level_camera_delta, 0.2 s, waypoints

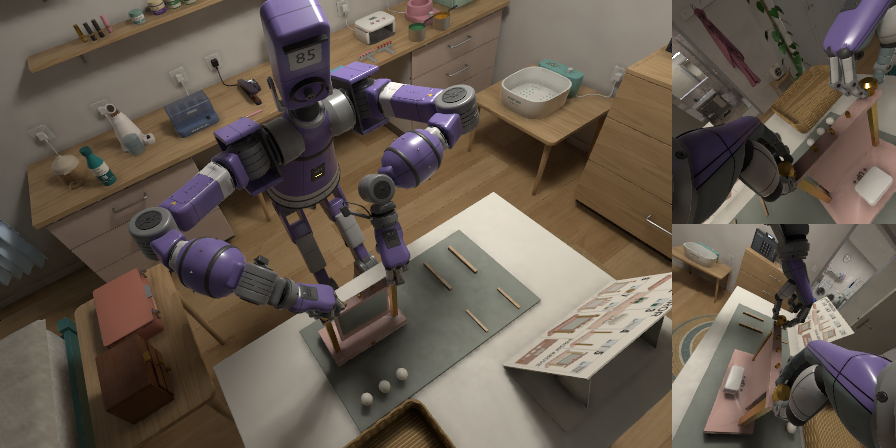R -158 841 449, -1 100 0, 99 1 15, 19, tips 14 30 124, 24 63 125, 7 64 124, -10 41 58. L 9 841 543, 1 100 1, -27 0 96, 18, tips 15 -29 124, 24 -62 125, 6 -64 125, -10 -41 57. Base. Camera 1087, -12 75 65, 99 15 0

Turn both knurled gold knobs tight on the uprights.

R501500500499582499485t505529488i497486495m499487494r500501499 L501500499500582501485t500484496i498508497m500507497r500499499 B500500500
